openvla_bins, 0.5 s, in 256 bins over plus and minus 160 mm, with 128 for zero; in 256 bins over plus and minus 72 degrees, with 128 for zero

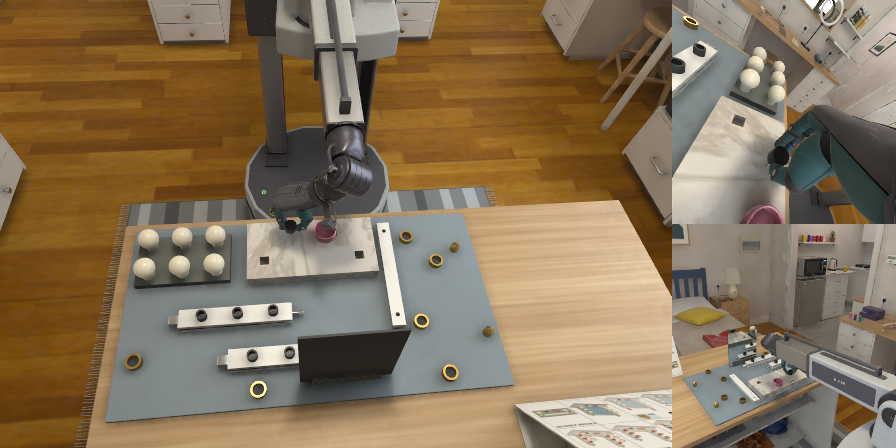R -106 1 1063, -11 55 83, -96 -26 5, 21, tips 15 27 122, 24 63 123, 6 63 123, -8 29 69, -17 31 61. Base. Camera 973, 5 -56 -83

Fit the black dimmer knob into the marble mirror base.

129 131 135 127 130 127 20 128 120 130 129 132 129 128 131 130 127 128 129 128 128 130 128 128 128
